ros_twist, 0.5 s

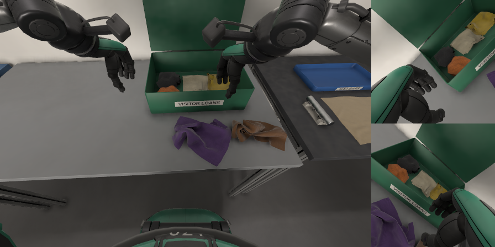R 452 -109 221, 0 1 -100, 99 14 0, 44, tips 15 17 125, 21 76 126, 4 77 126, -13 77 122, -27 79 110. L 476 172 221, 1 1 -100, -99 15 0, 43, tips 15 -18 125, 21 -76 126, 4 -76 126, -13 -77 122, -28 -79 109. Base. Head 0 46. Camera 137 0 474, 59 0 -80, 0 -100 0

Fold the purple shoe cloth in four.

right_twist: {linear: {x: -0.001, y: 0.000, z: 0.000}, angular: {x: 0.00, y: 0.00, z: 0.00}}
right_gripper: {position: 0.045}
right_thumb: {thumb_x: 0.000, thumb_y: 0.000, thumb_z: 0.000}
right_index: {index_x: 0.000, index_y: 0.000, index_z: 0.000}
right_middle: {middle_x: 0.000, middle_y: 0.000, middle_z: 0.000}
right_ring: {ring_x: 0.000, ring_y: 0.000, ring_z: 0.000}
right_little: {little_x: 0.000, little_y: 0.000, little_z: 0.000}
left_twist: {linear: {x: -0.001, y: 0.000, z: 0.000}, angular: {x: 0.00, y: 0.00, z: 0.00}}
left_gripper: {position: 0.043}
left_thumb: {thumb_x: 0.000, thumb_y: 0.000, thumb_z: 0.000}
left_index: {index_x: 0.000, index_y: 0.000, index_z: 0.000}
left_middle: {middle_x: 0.000, middle_y: 0.000, middle_z: 0.000}
left_ring: {ring_x: 0.000, ring_y: 0.000, ring_z: 0.000}
left_little: {little_x: 0.000, little_y: 0.000, little_z: 0.000}
cmd_vel: {linear: {x: -0.180, y: 0.018}, angular: {z: 0.107}}
head: {pan: 0.00, tilt: 0.00}
